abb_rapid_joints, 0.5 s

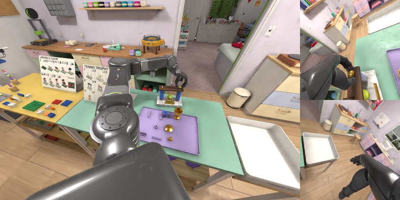R joints 97 50 -62 113 -106 100 -124, 456 -209 381, 0 0 -100, 100 0 0, 96, tips 15 -12 123, 21 106 124, 4 106 125, -13 107 122, -28 104 102. L joints 87 81 -92 75 103 -50 -21, 485 561 165, -1 0 -100, -98 18 1, 24, tips 15 -28 124, 24 -67 124, 6 -68 125, -11 -43 56, -22 -42 51. Torso joints 334. Base. Head 66 42. Camera 32 78 612, 29 67 -68, 91 -41 -1
T_ROB_R: MoveAbsJ [97.4,50.3,-62.5,112.7,-106.4,100.0,-123.6], vmax, fine, tool0;
T_ROB_R: g_MoveTo 96.0;
T_ROB_R: Set_thumb [15.0,-12.0,123.1];
T_ROB_R: Set_index [21.1,105.6,124.2];
T_ROB_R: Set_middle [4.0,106.3,125.3];
T_ROB_R: Set_ring [-12.5,106.7,121.6];
T_ROB_R: Set_little [-28.1,104.4,102.2];
T_ROB_L: MoveAbsJ [87.5,80.5,-92.0,75.0,103.0,-49.7,-20.7], vmax, fine, tool0;
T_ROB_L: g_MoveTo 24.1;
T_ROB_L: Set_thumb [14.7,-28.0,123.9];
T_ROB_L: Set_index [24.3,-66.6,124.1];
T_ROB_L: Set_middle [6.2,-67.6,124.6];
T_ROB_L: Set_ring [-10.5,-43.3,55.8];
T_ROB_L: Set_little [-21.8,-41.5,51.2];
Set_torso [334.1];
Set_base [0.0,0.0,0.0];
Set_head [65.7,42.3];

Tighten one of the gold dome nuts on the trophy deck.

T_ROB_R: MoveAbsJ [97.4,50.3,-62.5,112.8,-106.4,99.9,-123.6], vmax, fine, tool0;
T_ROB_R: Set_thumb [14.9,-12.0,123.1];
T_ROB_L: MoveAbsJ [91.9,79.5,-97.1,89.7,59.9,-60.5,56.3], vmax, fine, tool0;
T_ROB_L: g_MoveTo 25.9;
T_ROB_L: Set_thumb [14.7,-25.9,123.9];
T_ROB_L: Set_index [23.5,-66.9,124.8];
T_ROB_L: Set_middle [6.2,-67.7,124.5];
T_ROB_L: Set_ring [-10.4,-41.4,60.6];
T_ROB_L: Set_little [-21.8,-40.5,54.3];
Set_base [0.0,-0.1,0.0];
